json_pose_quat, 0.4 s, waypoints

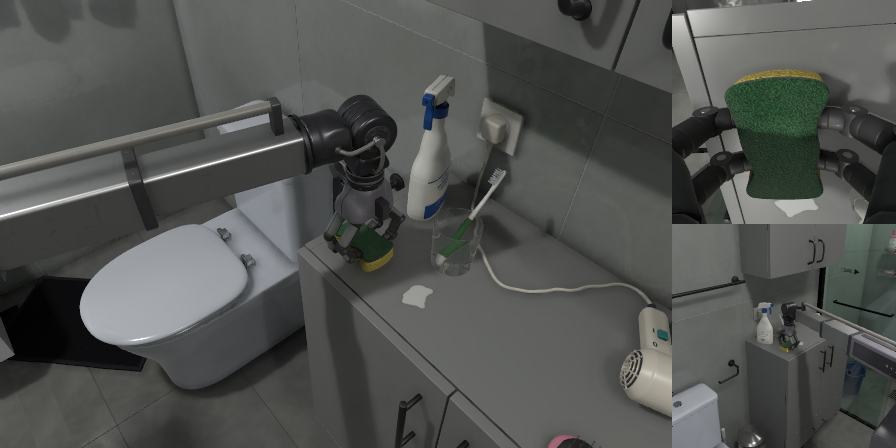R 852 -206 943, 0 0 -100, 100 -4 0, 37, tips 18 -30 133, 18 24 129, -18 25 129, -18 -25 129. Camera 436 -677 1594, 44 58 -69, 78 -62 -2
{"arm": {"position": [0.852, -0.206, 0.943], "rotation": [0.000, 0.720, 0.694, 0.001], "gripper": 0.037, "thumb": [0.018, -0.030, 0.133], "index": [0.018, 0.024, 0.129], "middle": [-0.018, 0.025, 0.129], "ring": [-0.018, -0.025, 0.129]}}

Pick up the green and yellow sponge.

{"arm": {"position": [0.853, -0.243, 0.943], "rotation": [0.004, 0.541, 0.841, -0.001], "gripper": 0.028, "thumb": [0.018, -0.030, 0.130], "index": [0.018, 0.024, 0.130], "middle": [-0.018, 0.023, 0.129], "ring": [-0.018, -0.023, 0.130]}}
